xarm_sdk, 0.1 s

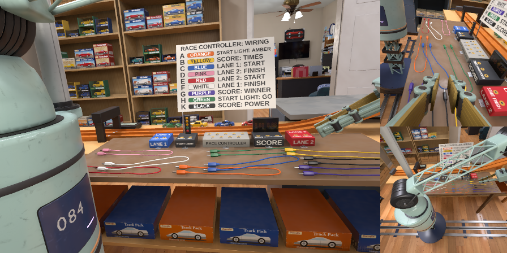R 692 376 112, -83 14 -54, 16 99 1, 20. Base. Camera 414 -307 303, -17 95 -25, 98 16 -7
arm.set_servo_cartesian([692.3, 376.5, 111.8, 178.8, -57.0, 171.7])
arm.set_gripper_position(98)
base.move(0.0, 0.0, 0.0)

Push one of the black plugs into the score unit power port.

arm.set_servo_cartesian([690.3, 392.5, 74.8, 179.6, -60.6, 177.5])
base.move(-0.2, 0.1, 0.0)
